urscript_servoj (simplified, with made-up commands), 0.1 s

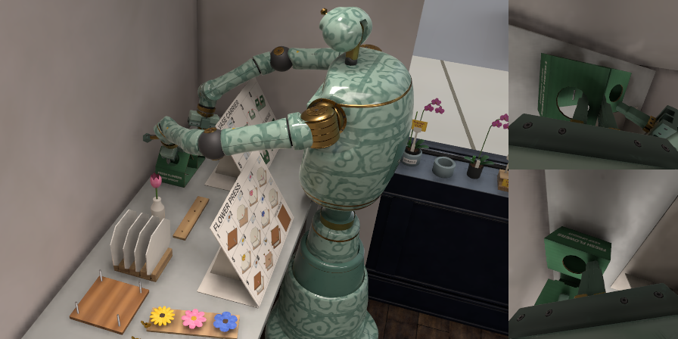R joints 85 3 -117 47 133 -57 104, 577 -7 77, 8 33 -94, -80 -55 -25, 0. L joints 77 24 -96 56 125 -55 42, 602 110 91, 18 -52 -84, 8 -84 53, 16. Torso joints 428. Base. Camera -339 1595 1303, 31 -74 -59, -91 -42 4
right: servoj([1.4876, 0.0498, -2.0445, 0.8131, 2.3258, -1.0008, 1.8117])
right: rq_move(255)
left: servoj([1.3404, 0.4258, -1.6719, 0.9842, 2.1903, -0.9601, 0.7279])
left: rq_move(218)
set_torso([0.428])
set_base([0.000, 0.000, 0.0000])

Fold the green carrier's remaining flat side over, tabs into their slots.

right: servoj([1.4682, 0.0388, -2.0400, 0.7869, 2.3299, -1.0029, 1.7953])
left: servoj([1.3422, 0.4261, -1.6716, 0.9846, 2.1912, -0.9623, 0.7294])
left: rq_move(225)
set_base([0.000, 0.000, -0.0001])
